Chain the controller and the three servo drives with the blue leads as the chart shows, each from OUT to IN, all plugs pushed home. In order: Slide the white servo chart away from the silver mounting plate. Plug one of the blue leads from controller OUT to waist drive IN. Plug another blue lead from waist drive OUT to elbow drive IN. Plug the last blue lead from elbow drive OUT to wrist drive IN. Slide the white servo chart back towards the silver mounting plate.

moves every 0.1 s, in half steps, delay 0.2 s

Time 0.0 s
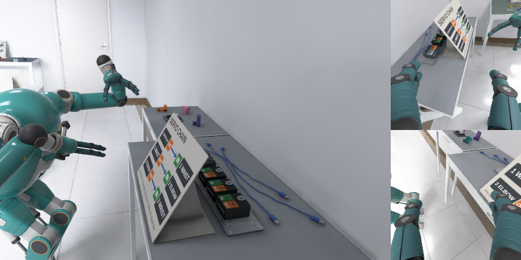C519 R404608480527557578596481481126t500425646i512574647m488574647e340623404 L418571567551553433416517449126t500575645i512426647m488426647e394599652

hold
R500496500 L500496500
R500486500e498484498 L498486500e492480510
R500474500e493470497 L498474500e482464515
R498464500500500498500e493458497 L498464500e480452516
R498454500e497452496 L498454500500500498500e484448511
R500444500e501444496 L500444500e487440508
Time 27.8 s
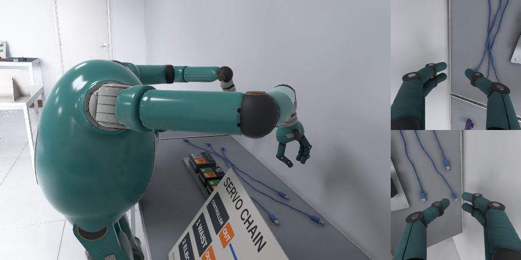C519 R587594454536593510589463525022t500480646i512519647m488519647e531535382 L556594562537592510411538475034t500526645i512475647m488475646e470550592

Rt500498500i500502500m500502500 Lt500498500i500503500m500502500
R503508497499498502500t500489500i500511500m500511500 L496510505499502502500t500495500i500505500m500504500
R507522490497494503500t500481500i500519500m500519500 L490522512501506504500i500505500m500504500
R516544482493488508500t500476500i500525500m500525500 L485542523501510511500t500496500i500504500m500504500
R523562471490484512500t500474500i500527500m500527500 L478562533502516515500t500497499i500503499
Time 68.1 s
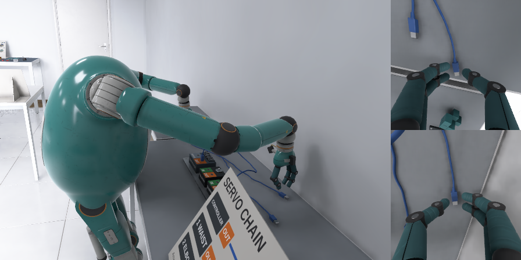C519 R589631476511599503586489550023t500479646i512519646m488519647e523568430 L496628601511599506410512459023t500521646i512481647m488481646e425566634

R502532501496498513500 L506534502492476512500
R500524500 L504532501496484507500e512512493
R500518500 L499524502
R500514500 L500514500
L498508499
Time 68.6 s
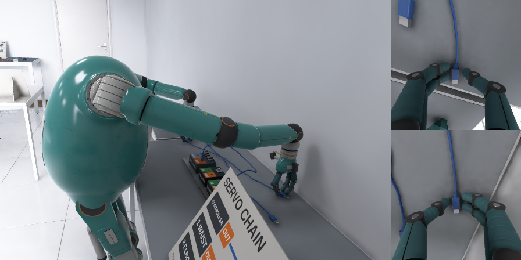C519 R589638476500600500586500551023t500479646i512519646m488519647e524568443 L498636601500600500419500441023t500521646i512481647m488481646e429572631

L500504500
Rt500501500
hold
Lt500499500
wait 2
Rt500506500i500496501m500494500 Lt500495500i500505500m500505500
hold
Ri500495500m500494499 Lt500494500
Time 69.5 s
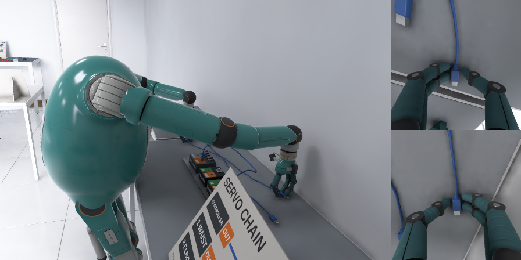C519 R589639476500600500586500551022t500480646i512519646m488519647e523569444 L498637601500600500419500441022t500520646i512481647m488481646e429572631

Rt500507499i500494499m500494499 Lt500494499i500506500m500505500
Rt500507499i500494499m500494499 Lt500493499i500505500m500505500
Rt500502499i500495500m500499500 Lt500493499i500505500m500505500
Ri500498500m500501500 Lt500496499i500506500m500501500
Rt500509496i500496498m500494498 Lt500498499i500506500
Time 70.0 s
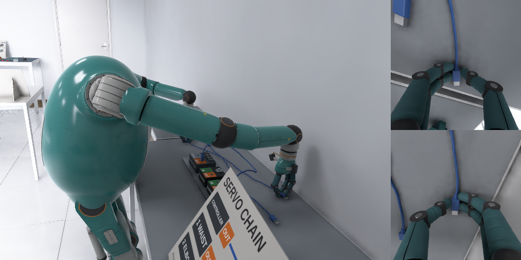C519 R589639476500600500586500551011t500484646i512512646m488512647e523569444 L497637601500600500419500441012t500517646i512489647m488487647e429572631

Rt500517493i500491496m500488495 Lt500494498i500503499m500504499
Rt500522490i500487494m500484493 Lt500486494i500506496m500510496
Lt500479491i500511494m500514494
Lt500478490i500514493m500515493
Rt500519491
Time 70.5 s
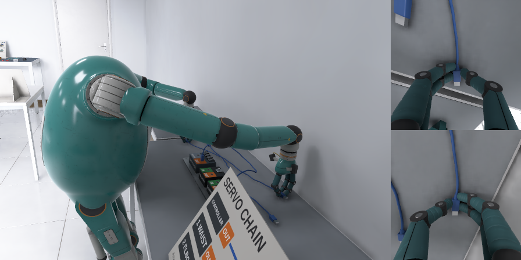C519 R589639476500600500586500551007t500487645i512510646m488512647e523569444 L497637601500600500419500441008t500515646i512491646m488489647e429572631

hold
hold
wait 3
R500496500 L501496502
R500492500 L501488502
R502482501 L506474500
